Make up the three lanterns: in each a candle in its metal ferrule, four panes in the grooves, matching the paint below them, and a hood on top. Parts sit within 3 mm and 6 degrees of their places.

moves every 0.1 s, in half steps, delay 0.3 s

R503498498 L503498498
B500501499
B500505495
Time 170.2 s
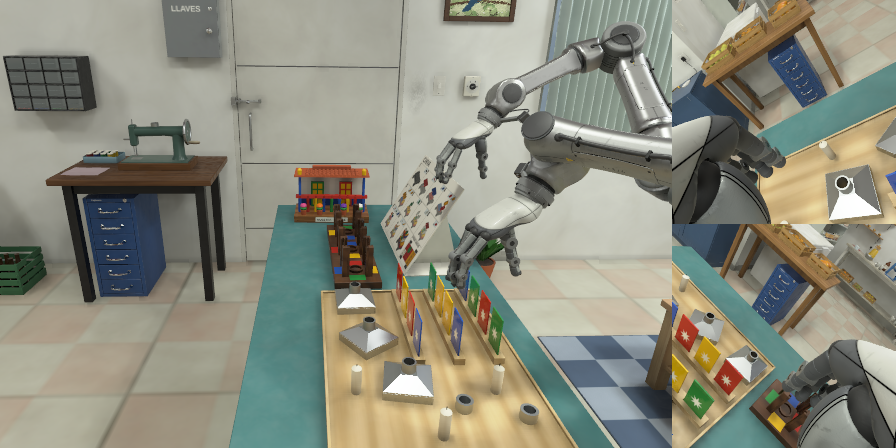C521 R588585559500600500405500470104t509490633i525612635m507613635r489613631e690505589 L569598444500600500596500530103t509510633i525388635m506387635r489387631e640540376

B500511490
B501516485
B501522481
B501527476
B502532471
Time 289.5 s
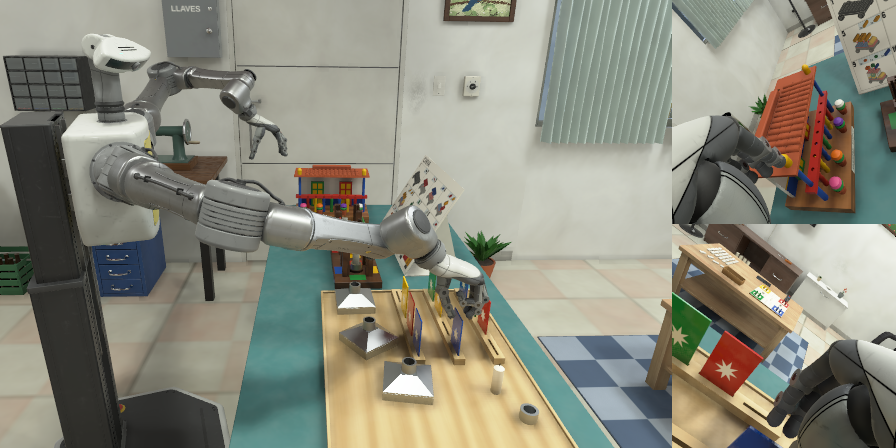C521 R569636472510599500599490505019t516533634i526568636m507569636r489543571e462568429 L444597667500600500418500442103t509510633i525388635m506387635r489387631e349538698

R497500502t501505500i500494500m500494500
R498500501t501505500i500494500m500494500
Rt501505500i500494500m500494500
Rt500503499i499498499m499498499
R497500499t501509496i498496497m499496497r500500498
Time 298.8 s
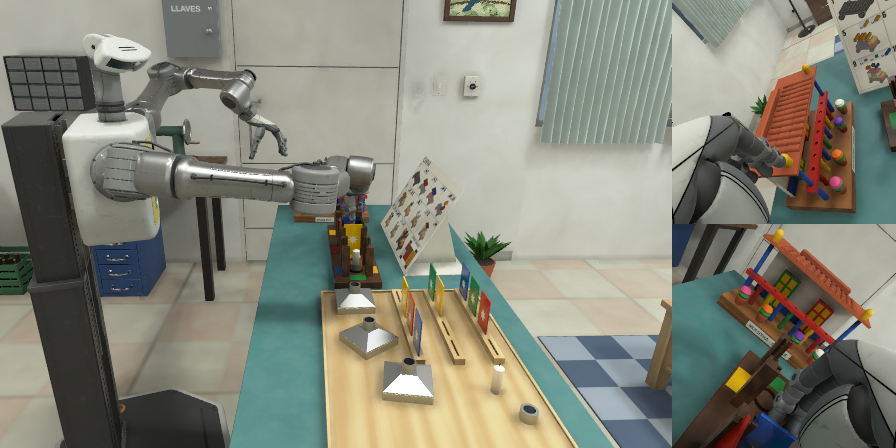C521 R516636611503599510492490599019t516533634i526568636m507568635r489544571e491577498 L444597667500600500418500442103t509510633i525388635m506387635r489387631e348538698

R521440454500512500500
R534460429501522502500e498474440
R543486414501532502500e496480429
R545504410501538502500
R542508412500538500500
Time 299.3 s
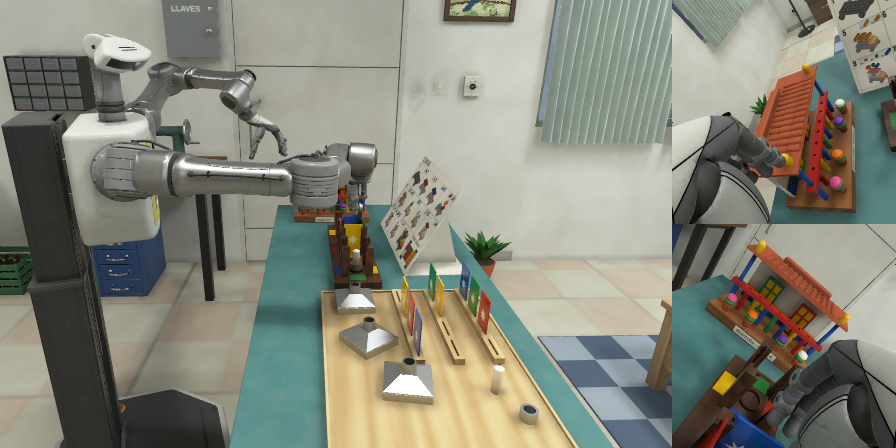C521 R519624605504599510498490599019t516533634i526568636m507568635r489544571e491571493 L444597667500600500418500442103t509510633i525388635m506387635r489387631e349538698

R539504419500538500500
R538504422498538501500
R537504423499538503500
R536504426500538500500
R535504428500538500500
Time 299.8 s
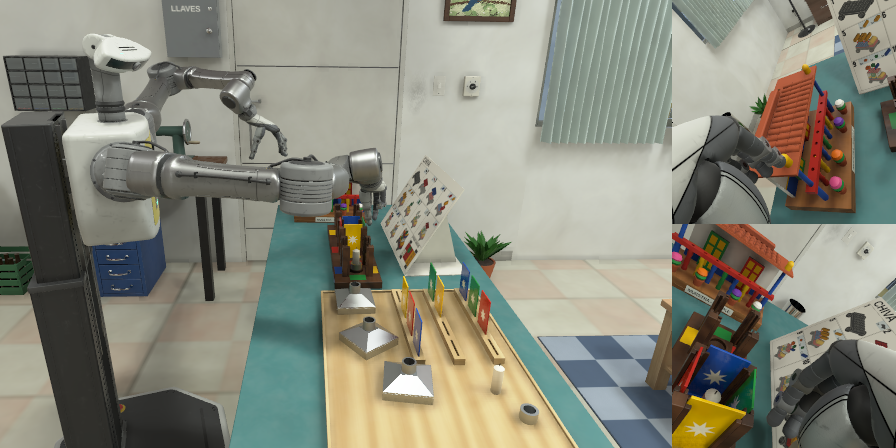C521 R530625583506599509531489595019t516533634i526568636m507568635r489544571e488569474 L444597667500600500418500442103t509510633i525388635m506387635r489387631e348538698

R534504429500538500500
R535502428500540500500
R535504428500538500500e487502468
R535504428500538500500 Le506500501
R535504428500538500500
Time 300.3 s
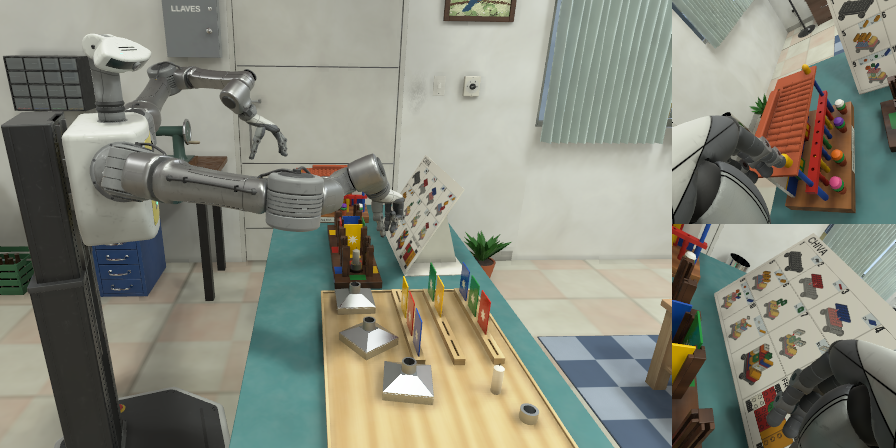C521 R540626564508599507562490578019t516533634i526568636m507568635r489544571e483571460 L444597667500600500418500442103t509510633i525388635m506387635r489387631e348538698

R535500428502538499500
R534506427500538500500
R538504425500538500500
R540504424500538500500
R540504421500538500500
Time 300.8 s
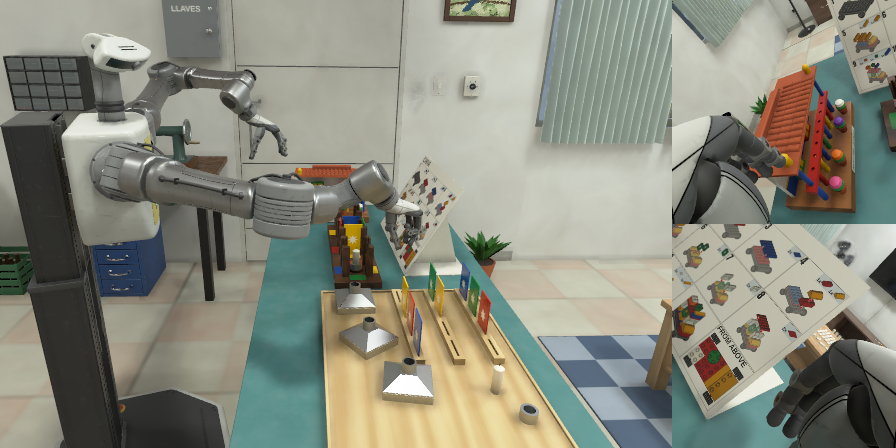C521 R549627545509599505585489552019t516533634i526568636m507568635r489544571e479571452 L444597667500600500418500442103t509510633i525388635m506387635r489387631e349538698

R541502418500538500500
R542506412499538498500
R543504414501536497500
R537502427500524500500
R527502445500510500500
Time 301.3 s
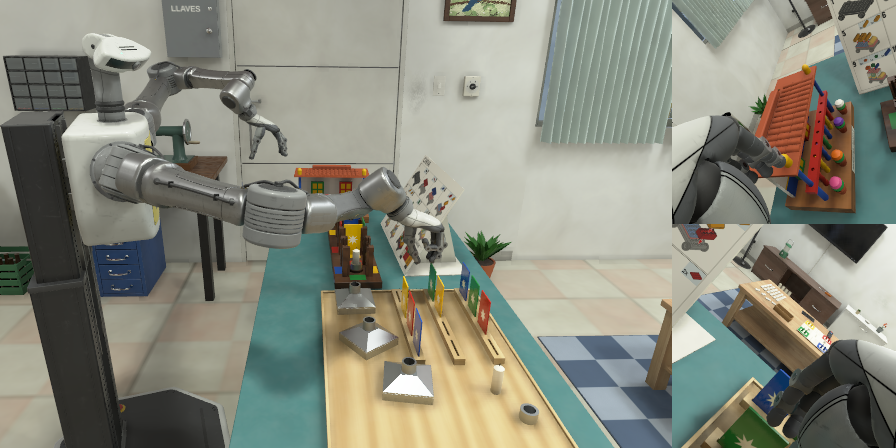C521 R560629524510600502598490520019t516533634i526568636m507568635r489544571e476573446 L444597667500600500418500442103t509510633i525388635m506387635r489387631e349538698

R513500471
R503498489499500498500
hold
hold
hold
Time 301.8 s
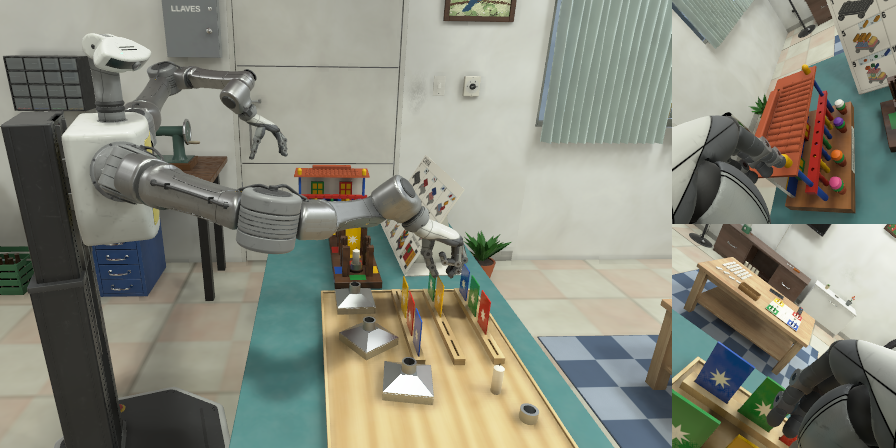C521 R567630509510599501599490506019t516533634i526568636m507568635r489544571e474574443 L444597667500600500418500442103t509510633i525388635m506387635r489387631e349538698

hold
R497498502
R495498503
R497498502
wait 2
R497516499e504506507
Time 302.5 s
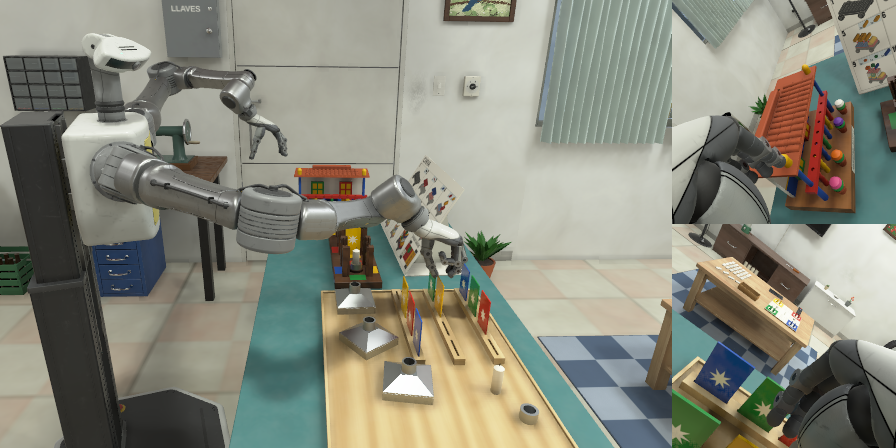C521 R567630510511599501599489506019t516533634i526568636m507568635r489544571e474574443 L444597667500600500418500442103t509510633i525388635m506387635r489387631e349538698

R497534499e505514508
R497542499
R499538498t500502500i499497500m499498500
R499522498t501505500i499494500m499495500
R497508499t501505500i500494500m500495500
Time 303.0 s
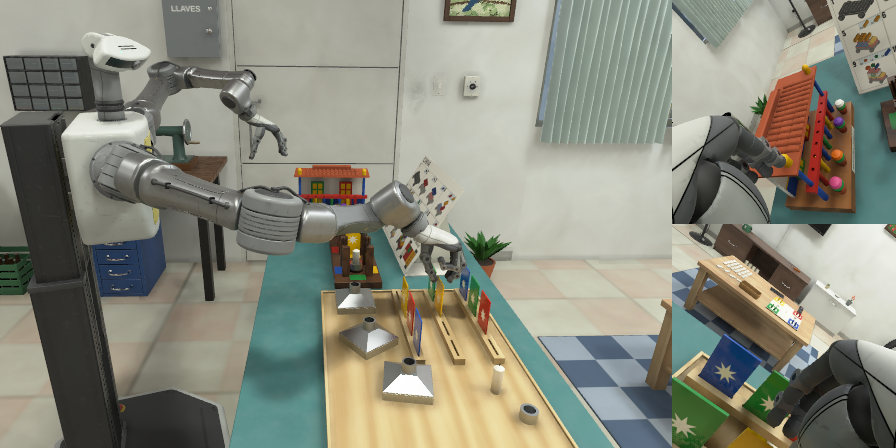C521 R567635510510599501599490506019t516533634i526568636m507568635r489544571e474575444 L444597667500600500418500442103t509510633i525388635m506387635r489387631e349537698

R498502501t501505500i500494500m500495500
Rt501504500i500494500m500495500
R497500499t501504500i500493500m500495500
R497500499t501504500m500495500
Ri500497499m500495500
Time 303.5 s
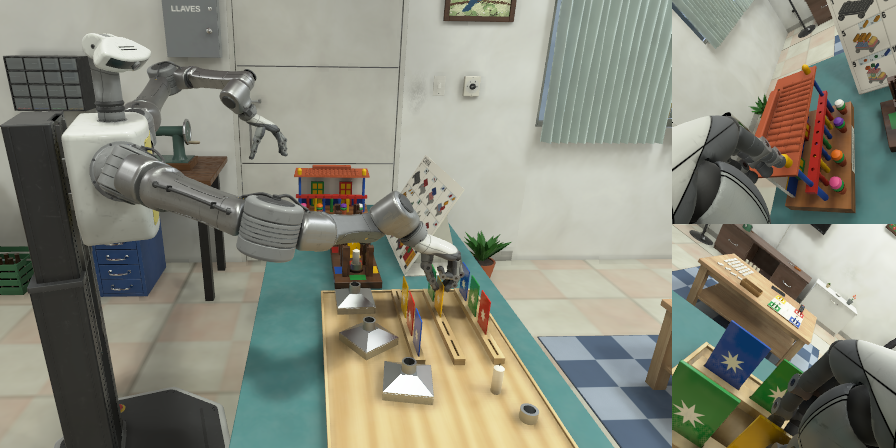C521 R567639510511599501599489506007t517539634i526561636m507562636r489544571e474578444 L444597667500600500418500442103t509510633i525388635m506387635r489387631e349538698

Rt500506498i499495498m500498499r500500499
Rt501512496i498493497m500497497r500500497
Rt502516494i497491497m499495496
R499494498t501515494i497491496r500500497
R497474499t501515494i497490496m499493497r500500497
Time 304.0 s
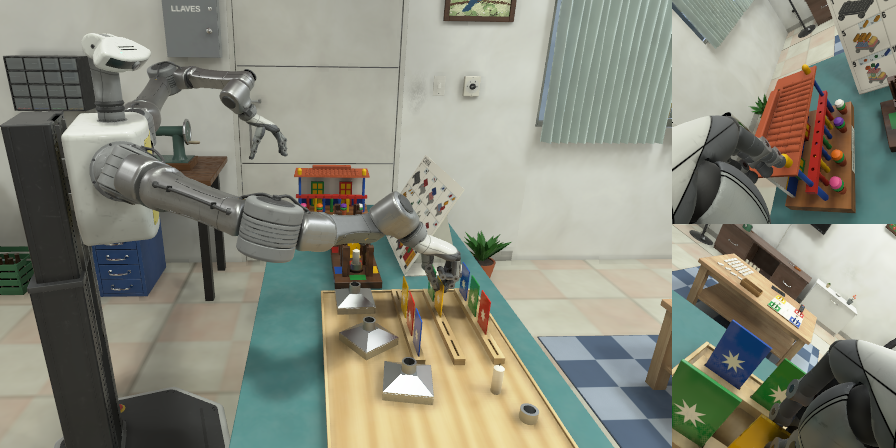C521 R567639510511599501599489506000t517541635i526557636m507557636r489544571e474578444 L444597667500600500418500442103t509510633i525388635m506387635r489387631e349538698

R497446499t501515494i498490496r500500497
R497418499t501515495r500500497
R497400502t501515494m500494497r500501497e503450501
R490396511t501516495r500501497e503446505
R480400524t501516494r500501497
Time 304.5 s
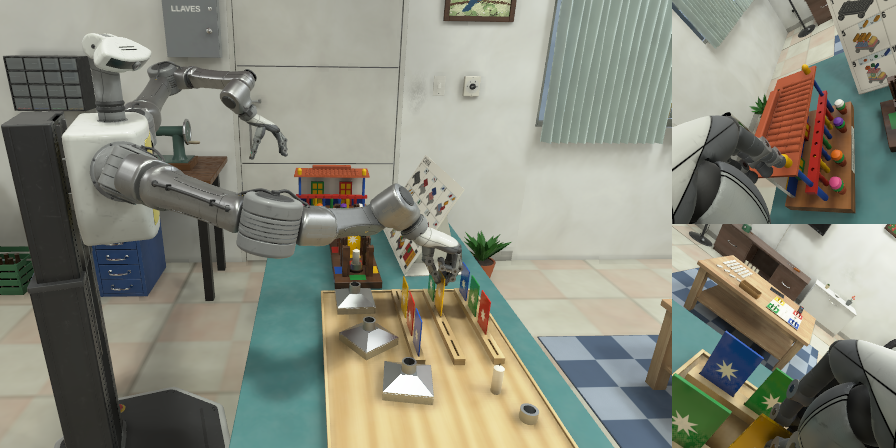C521 R567633510511599501599489506000t517542634i526556636m506557635r489544566e474576444 L444597667500600500418500442103t509510633i525388635m506387635r489387631e349538698

R465422546t501516494
R451442568t501516494r500501498
R440468582t501516494
R436484587498498501500t501516494r500502499
R436492587t501516494e526502545
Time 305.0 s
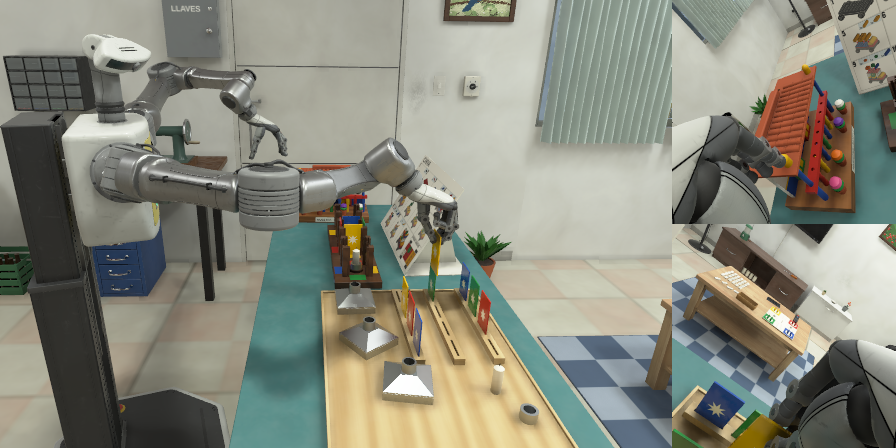C521 R562609517511599501599489506000t517542634i526556636m507557635r489545561e474564444 L444597667500600500418500442103t509510633i525388635m506387635r489387631e349538698

R436496587t501516494e526498550
R436496587500498500500t501516494
R435496585t501516494
R435496585501498502500t501516494
R437498584t501516494
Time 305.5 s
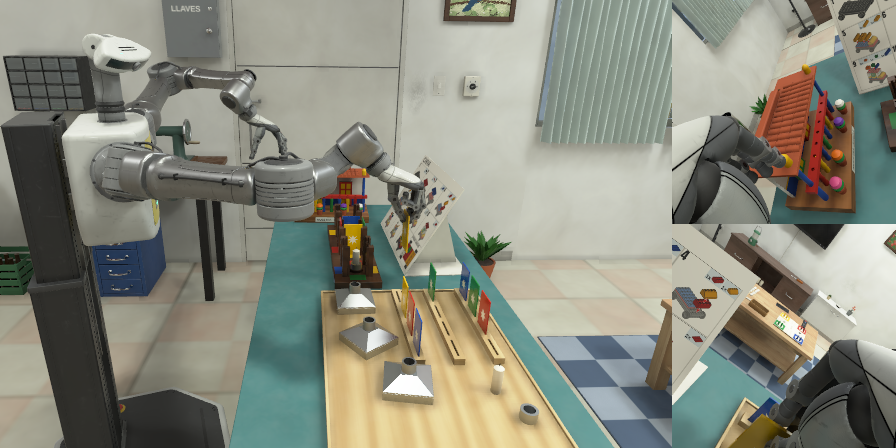C521 R547606540511599500599489506000t517542634i526556636m507557635r489547560e480563453 L444598667500600500418500442103t509510633i525388635m506387635r489387631e349538698

R440504582t501516494e524504572
R447512573498498501500t501516494
R465526546t501516494
R483534518t501516494
R496524500t501516494
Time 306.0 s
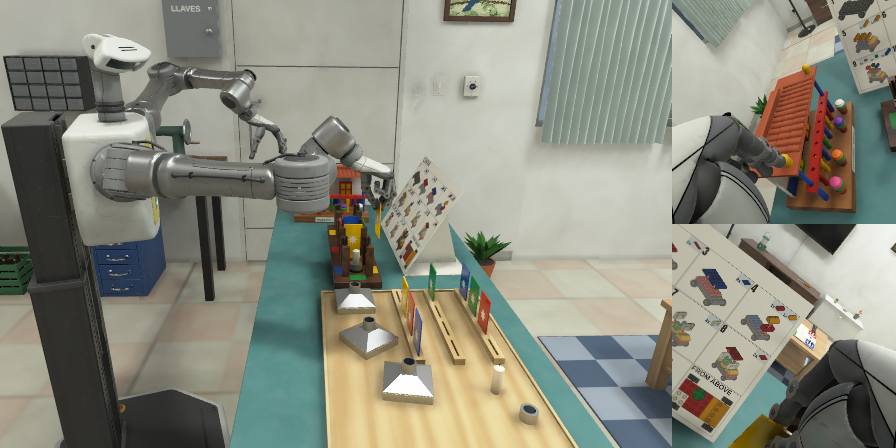C521 R531607562510599500599490508000t517542634i526556636m507557635r489547560e486565469 L444597667500600500418500442103t509510633i525388635m506387635r489387631e349538698

Rt501516494
R498498497t501516494
Rt501516494
Rt501516494
R499502498502504499500t501516494
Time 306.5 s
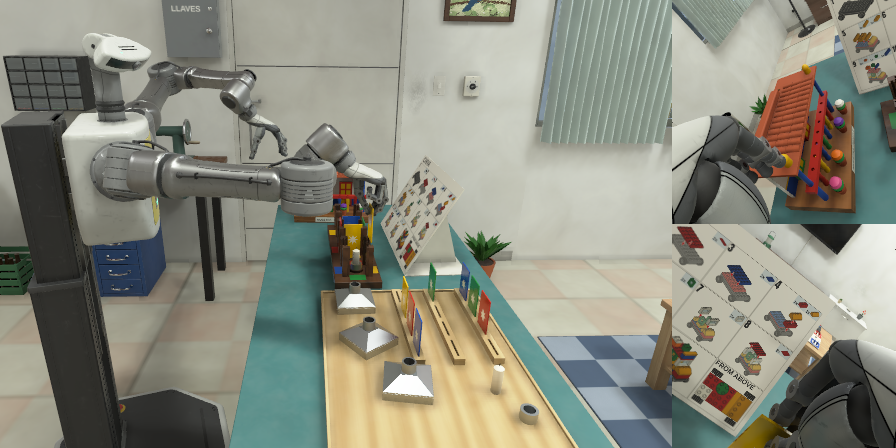C521 R528612567510599500599490508000t517542634i526556636m507557635r489547560e488568475 L444597667500600500418500442103t509510633i525388635m506387635r489387631e349538698

R498504497502508499500t501516494
R498504497502506499500t501516494
R499504498t501516494
R499508498t501516494
R499510498t501516494
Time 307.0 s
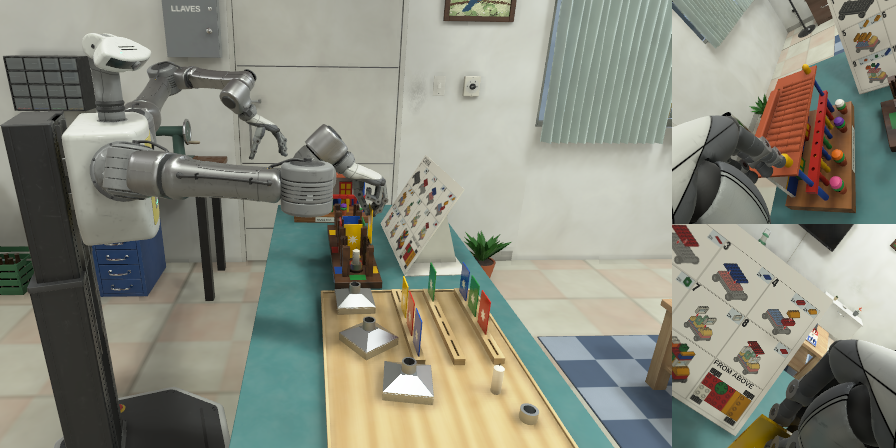C521 R528613567511599500599489506000t517542634i526556636m507557635r489547560e488569475 L444597667500600500418500442103t509510633i525388635m506387635r489387631e349538698

R498508497t501516494
Rt501516494
Rt501516494
Rt501516494
Rt501516494
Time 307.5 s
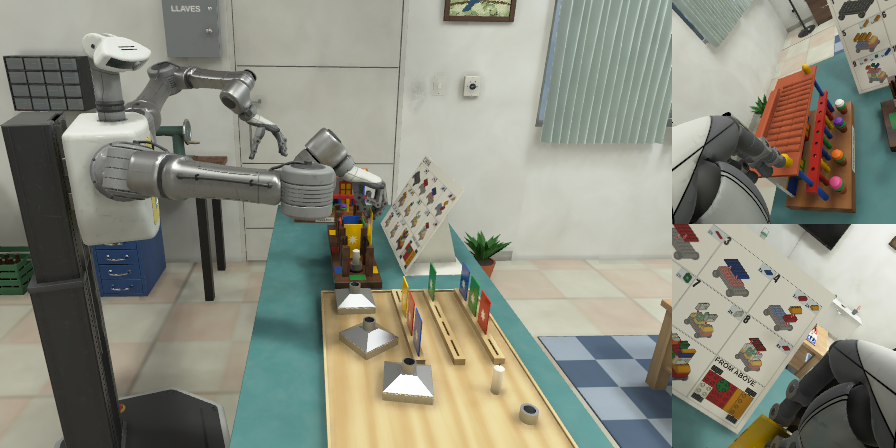C521 R528615567511599501599489505000t517542634i526556636m507557635r489547560e488571475 L444597667500600500418500442103t509510633i525388635m506387635r489387631e349538698

R499498498t500516494m500495497
Rt500516494
R501498497t500516494
R500498496t500516494
Rt500516494
Rt500516494
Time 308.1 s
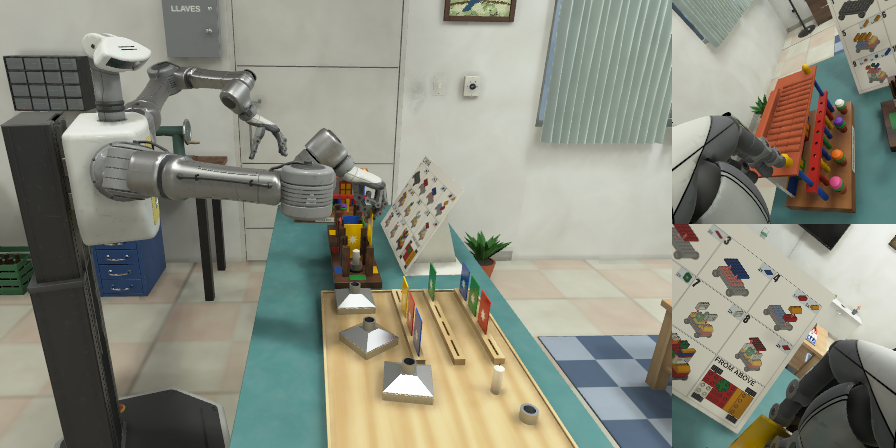C521 R528615567511599501599489505000t517542634i526556636m507557635r489547560e488571475 L444597667500600500418500442103t509510633i525388635m506387635r489387631e349538698

Rt500516494
R499510498t501516494
R497530499t501516494
R497550499t501516494
R499558498t501516494e498532501
R500562496t501516494m499494498e498528501
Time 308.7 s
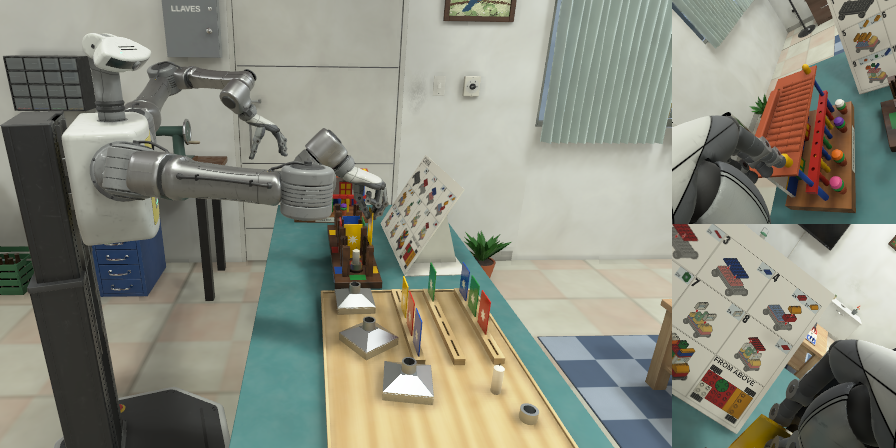C521 R528616566511599501599489505000t517542634i526556636m507557635r489547560e488571475 L444597667500600500418500442103t509510633i525388635m506387635r489387631e349538698

R499558498t501516494
R497552499t501516494
R498538497t501516494
R498522497t500508497i498495498m500497498
R499508498t500499500i500500501m500499500
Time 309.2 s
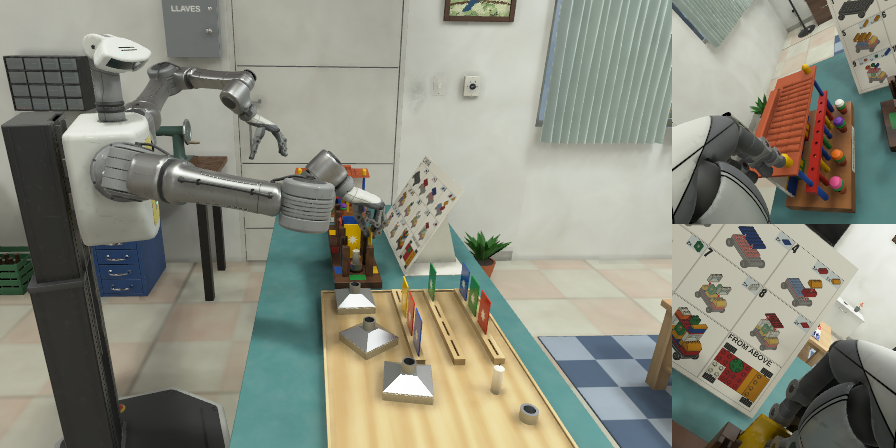C521 R528630567511599500599489505000t517542634i526556636m507557635r489547560e488579475 L444597667500600500418500442103t509510633i525388635m506387635r489387631e349538698

Rm500501500
R499500498i500501500
Rt500500499m500501500
Rt500499500i500502500m500502500
Rt499495500i500506500m500505500
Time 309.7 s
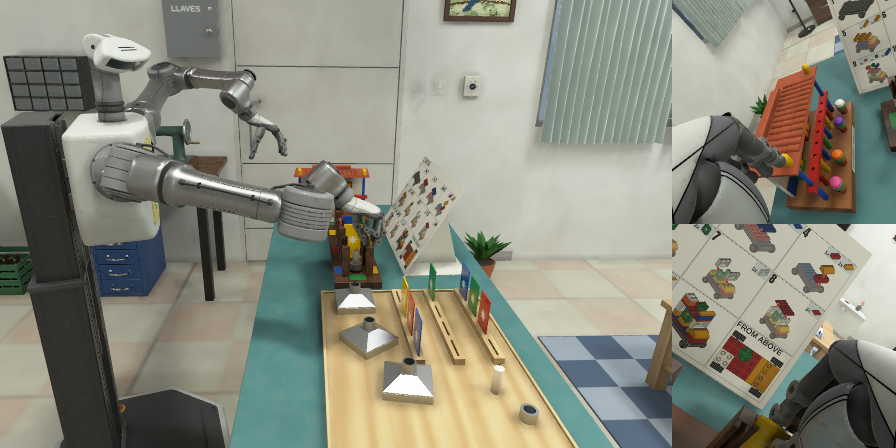C521 R528636567511599501599489505001t517540634i526557636m507558636r489547560e487583476 L444597667500600500418500442103t509510633i525388635m506387635r489387631e349538698

Rt499491500i500511499m500508500r500498505
Rt499493500m500508500
Rt499497500i500505500m500505500r500499506
Rr500499506
Rr500499505
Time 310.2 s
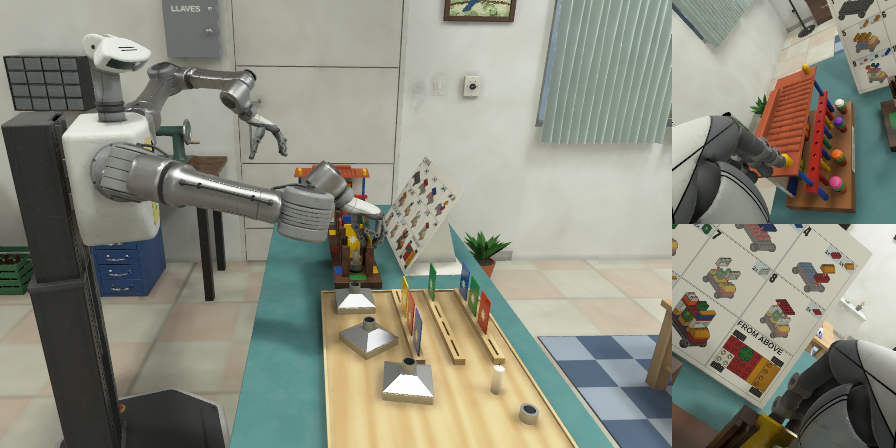C521 R528636567511599501599489505015t516534634i526565635m507565635r489546563e487583476 L444597667500600500418500442103t509510633i525388635m506387635r489387631e349538698

Rr500499504
R498490497r500499502
R498472497
R507452493
R526440481
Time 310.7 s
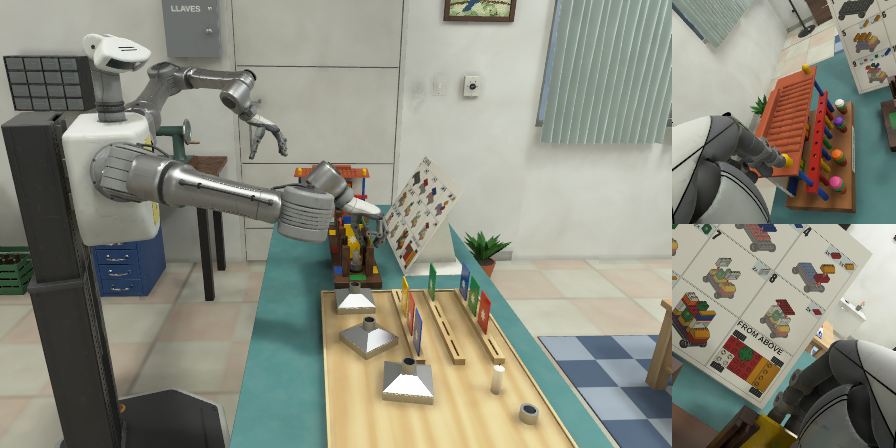C521 R528636567511599501599489505020t516533634i526568636m507568635r489544570e487583476 L444597667500600500418500442103t509510633i525388635m506387635r489387631e349538698

R550448467e498462478
R575472453e495474473
R589498442e493490474
R596510438e493500474 Le506502501
R596510438e495500480
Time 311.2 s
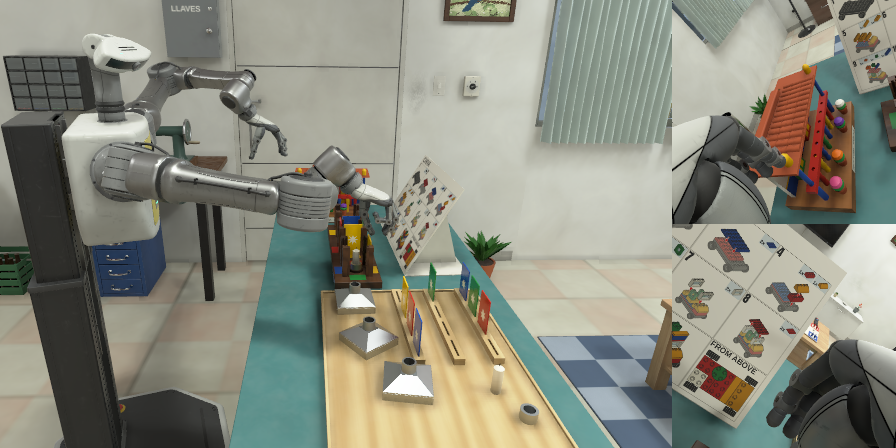C521 R535625562511599501599489505020t516533634i526568636m507568635r489543571e487576473 L444597667500600500418500442103t509510633i525388635m506387635r489387631e349538698

R594508439
R595506441
R594510439
R594510439
R592510440
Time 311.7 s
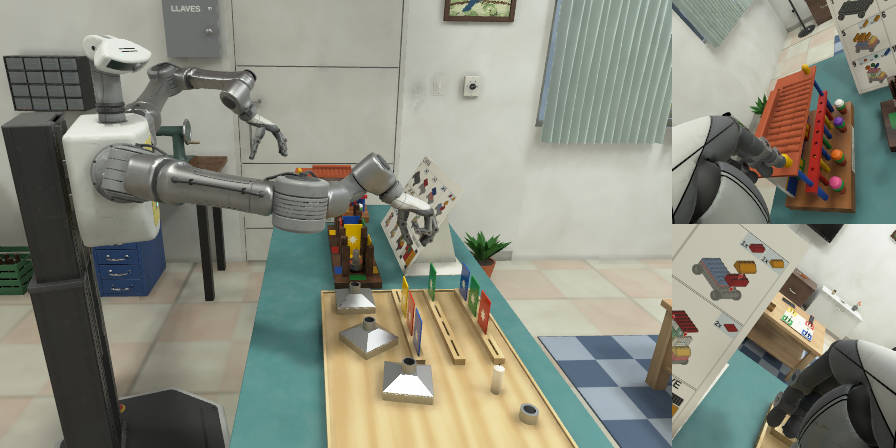C521 R558627548510599500599490505020t516533634i526568636m507568635r489543571e485574466 L444598667500600500418500442103t509510633i525388635m506387635r489387631e348538698

R585508447e508504528
R566506459
R543502471
R518504487
hold
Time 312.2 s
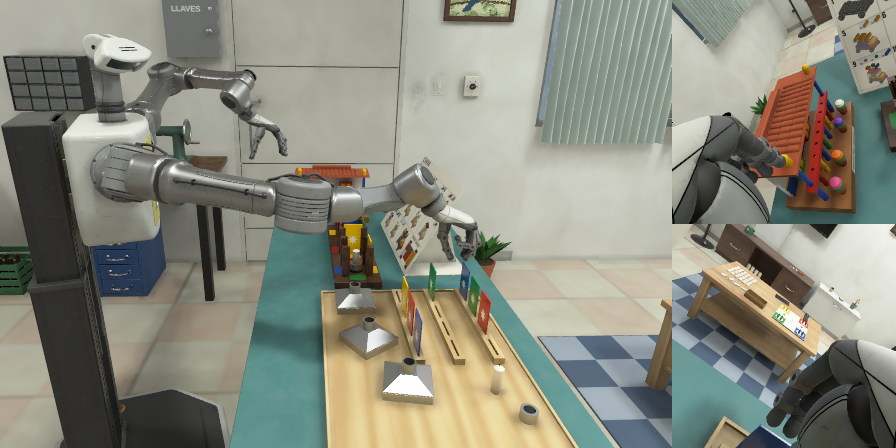C521 R584629532510600501599490505020t516533634i526568636m507568636r489543571e486576469 L444597667500600500418500442103t509510633i525388635m506387635r489387631e348538698

R497498499
hold
R499506498
R497522499500498500500
R497536499
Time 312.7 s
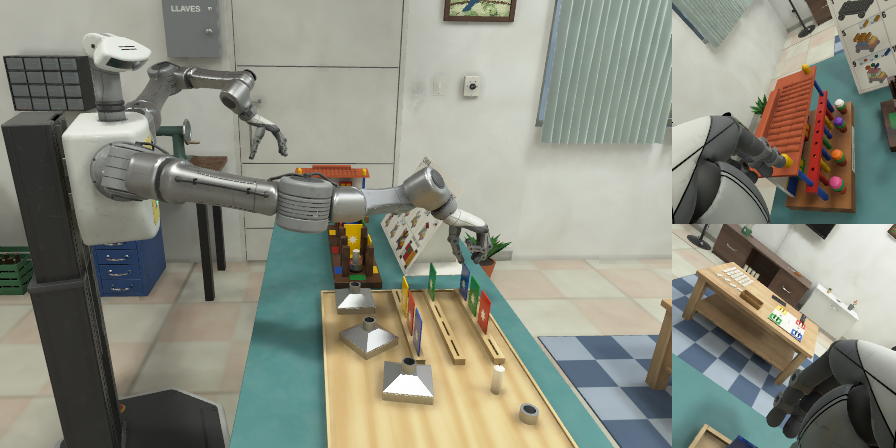C521 R588630529511599501599489505020t516533634i526568636m507568636r489543571e487576471 L444597667500600500418500442103t509510633i525388635m506387635r489387631e348538698

R497540499
R497534499t500502500i499496500m500497500
R497518499t501504500i499494500m500495500
Ri500493500m500494500
R498500497t501504500i500493499m500494499
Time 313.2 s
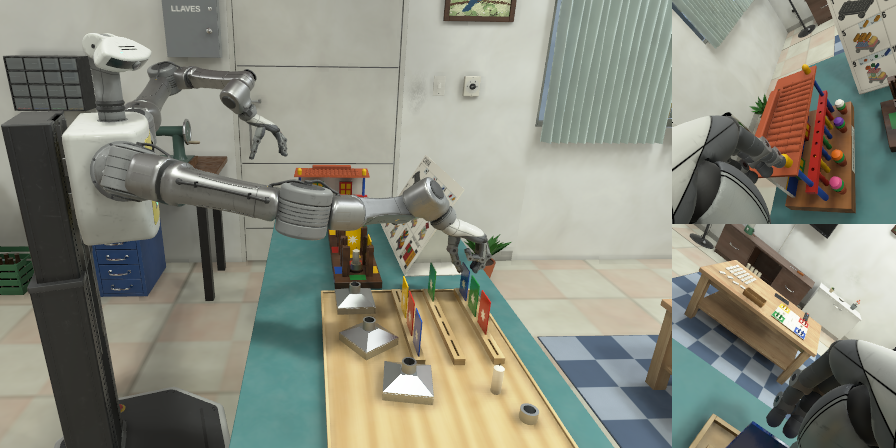C521 R588636529510599501599490506020t516533634i526568636m507568636r489543571e487579472 L444597667500600500418500442103t509510633i525388635m506387635r489387631e349538698

R498502497t501504500i500493499m500494499
Ri500494500m500495500
R497500499t501504500m500496500
Rt500500501i500499499m500499500
Rt500505498i499497498m499499499r500500499
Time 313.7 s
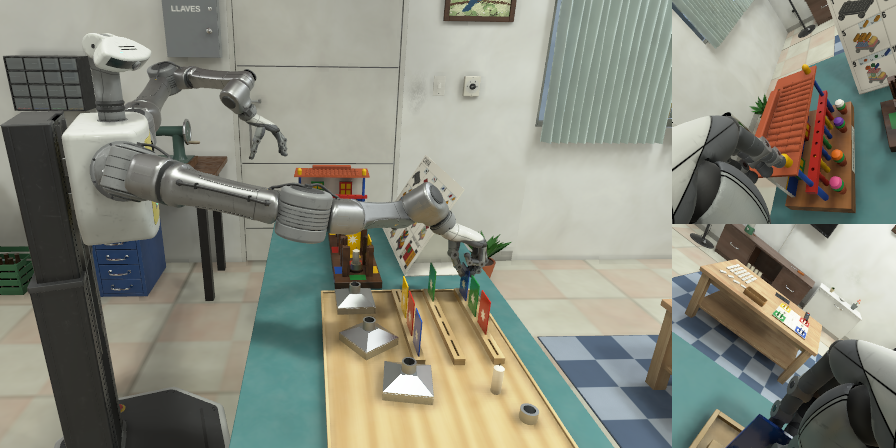C521 R588639529511599501599489506003t517539634i526557635m507559635r489543571e486581472 L444597667500600500418500442103t509510633i525388635m506387635r489387631e348538698

Rt501511496i498495498m499496498r500500497
Rt501515494i498493497m499494497
R499488498t501514495i498492497r500500497
R497466499t501514495i498492497m500494497r500500497
R496438500t501514495r500500497
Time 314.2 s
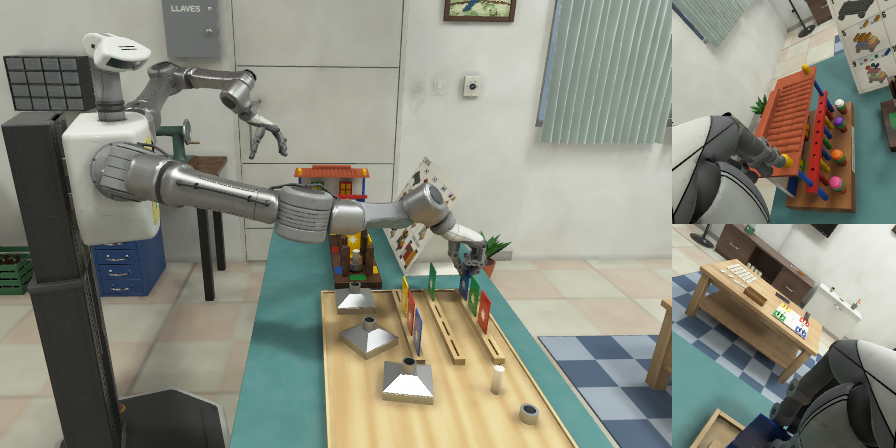C521 R588640529511599501599489506000t517541634i525556636m506557635r489543569e486581472 L444597667500600500418500442103t509510633i525388635m506387635r489387631e349538698

R488414503t501514495r500500497e504452495
R473402510t501514495r500501497
R452406518t501514495r500501497
R436420526t501514495r500501497
R421438533t500514495
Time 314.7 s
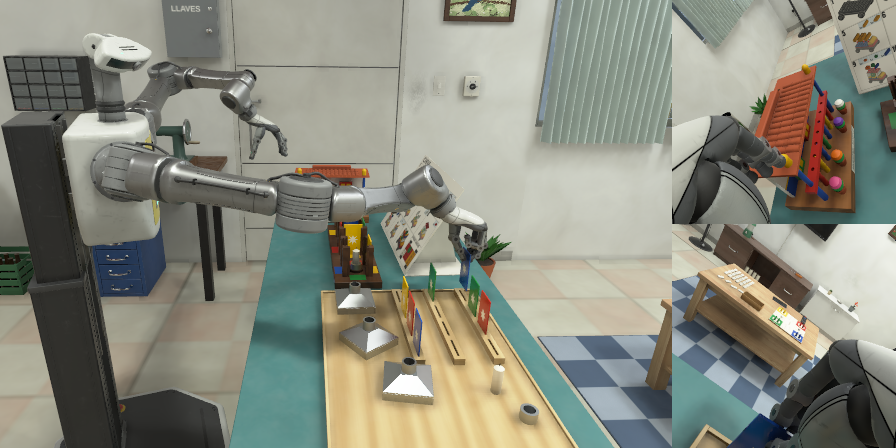C521 R586626530511599501599489506000t517541634i525555635m507556634r489543565e487575470 L444597667500600500418500442103t509510633i525388635m506387635r489387631e348538698

R411454539t500514495r500501498
R405468540499498503500t500514495r500502499e494478487
R402478543t500514495e497478495
R400486544t500514495
R398490545t500514495
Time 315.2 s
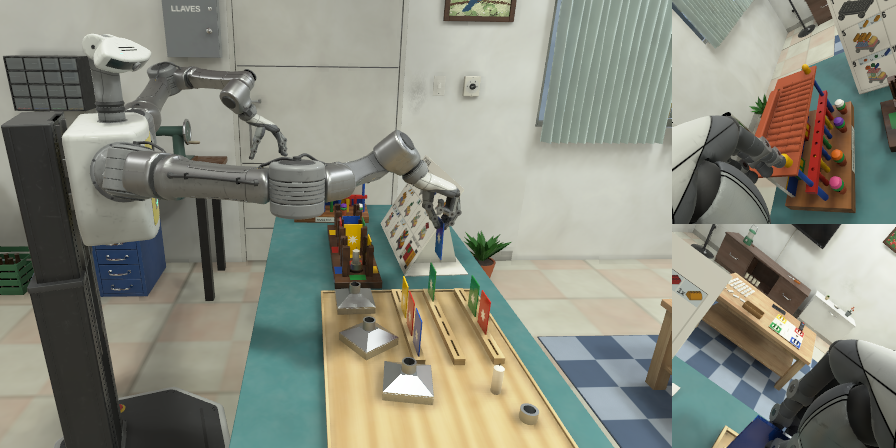C521 R568609538512599501599488506000t517541634i525555635m507556634r489545561e484566463 L444597667500600500418500442103t509510633i525388635m506387635r489387631e348538698

R400490544t500514495
R400490544499498503500t500513495
R398490545t500513495
R398492545t500513495
R400492544t500513495e512494535
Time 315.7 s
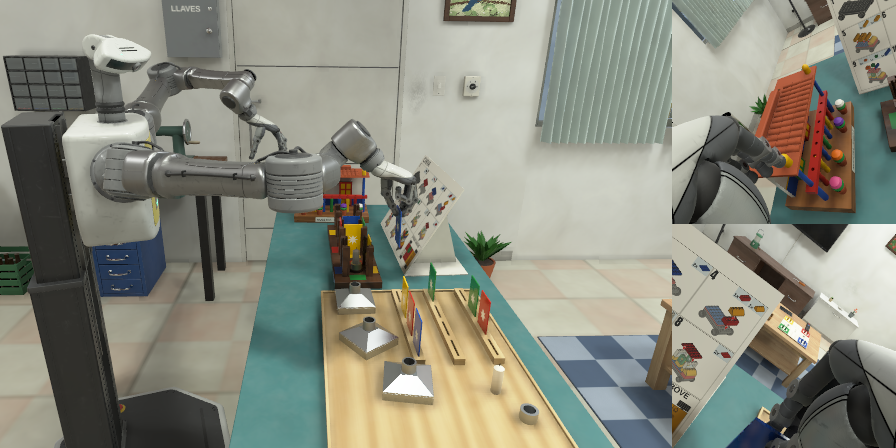C521 R543606550511599501599489506000t517541634i525555635m507556634r489547560e483562461 L444597667500600500418500442103t509510633i525388635m506387635r489387631e349538698

R403498541500498500500t500513495e512494542
R408512538t500513495
R426528532t500513495
R457538518499500503500t500513496
R483536506t499513496
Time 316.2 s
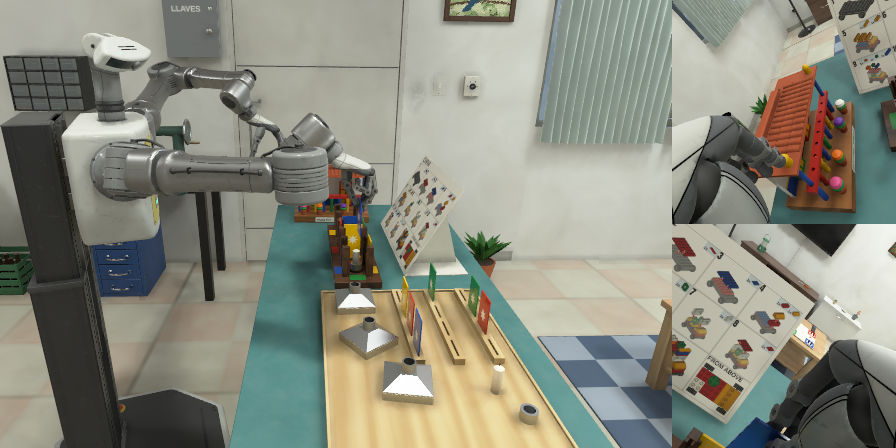C521 R518605561512599501599488508000t517541633i525555635m507556634r489547560e486561468 L444597667500600500418500442103t509510633i525388635m506387635r489387631e349538698

R496522498t499513495
Rt499514495
Rt499514495
R497496499t499513495
Rt499513495
